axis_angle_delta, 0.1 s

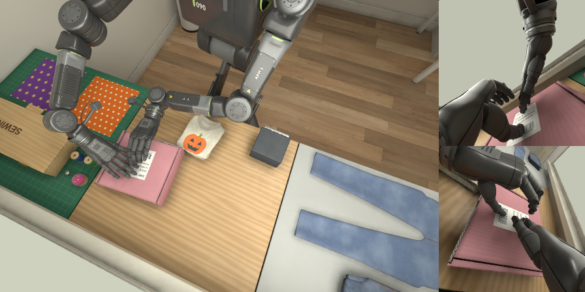R 582 -114 63, 0 -10 -100, 5 99 -10, 29, tips 55 104 74, 27 143 96, 4 153 102, -17 145 98, -40 123 85. L 537 -26 102, 70 24 -67, -63 -22 -75, 56, tips 16 -12 124, 21 -83 126, 4 -84 126, -12 -84 122, -28 -86 109. Base. Camera 571 352 779, -30 -21 -93, -54 84 -1

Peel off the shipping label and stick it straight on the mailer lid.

right position: -0.1 -0.2 -0.3; rotation: -0.97 0.24 -0.04 1.4; gripper: 2.6; thumb: 0.0 0.0 0.0; index: 0.0 0.0 0.0; middle: 0.0 -0.7 0.8; ring: 0.0 0.0 -0.1
left position: 0.0 0.3 -0.5; rotation: 0.83 0.42 0.37 0.2; gripper: 5.8; thumb: -0.1 0.3 0.0; index: 0.0 0.0 0.0; middle: 0.0 0.0 0.0; ring: 0.0 0.0 0.0; little: 0.0 0.1 0.0
base: 0.0 0.0 0.0
